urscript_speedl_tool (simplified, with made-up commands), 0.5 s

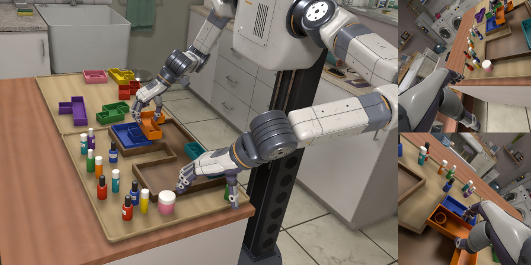R -107 625 1156, -1 100 1, -90 -1 -44, 41, tips 15 18 124, 24 74 126, 6 74 125, -10 42 56, -22 41 52. L 87 517 646, 0 100 0, 89 0 -47, 96, tips 15 12 123, 21 -106 124, 4 -106 125, -13 -107 122, -28 -104 102. Base. Camera 715, 6 49 87, 99 -12 0

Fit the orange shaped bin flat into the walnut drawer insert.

right: speedl(in_tool([0.220, 0.065, -0.004, 0.01, -0.01, -0.04]), a=5)
right: rq_move(185)
right: set_thumb([0.000, 0.000, 0.000])
right: set_index([0.000, 0.000, 0.000])
right: set_middle([0.000, 0.000, 0.000])
right: set_ring([0.000, 0.000, 0.000])
right: set_little([0.000, 0.000, 0.000])
left: speedl(in_tool([0.000, 0.000, 0.000, 0.00, 0.00, 0.00]), a=5)
left: rq_move(0)
left: set_thumb([0.000, 0.000, 0.000])
left: set_index([0.000, 0.000, 0.000])
left: set_middle([0.000, 0.000, 0.000])
left: set_ring([0.000, 0.000, 0.000])
left: set_little([0.000, 0.000, 0.000])
set_base([0.000, 0.000, 0.000])
